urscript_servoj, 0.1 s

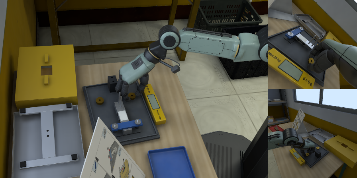R joints -6 -1 94 18 -60 -31, 540 122 33, 0 0 -100, 84 54 0, 22, tips 19 36 149, 31 77 150, 8 77 150, -13 49 79. Torso joints 779. Base. Camera 444 925 951, 8 -67 -74, -98 -20 8
servoj([-0.1070, -0.0236, 1.6386, 0.3154, -1.0478, -0.5439])
rq_move(206)
set_thumb([0.019, 0.036, 0.149])
set_index([0.031, 0.077, 0.150])
set_middle([0.008, 0.077, 0.150])
set_ring([-0.013, 0.049, 0.079])
set_torso([0.779])
set_base([0.000, 0.000, 0.0000])

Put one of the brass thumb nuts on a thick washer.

servoj([-0.1071, -0.0241, 1.6395, 0.3157, -1.0470, -0.5439])
rq_move(242)
set_thumb([0.021, 0.053, 0.144])
set_index([0.030, 0.070, 0.148])
set_middle([0.008, 0.071, 0.147])
set_ring([-0.013, 0.048, 0.076])
set_base([0.000, 0.000, 0.0003])
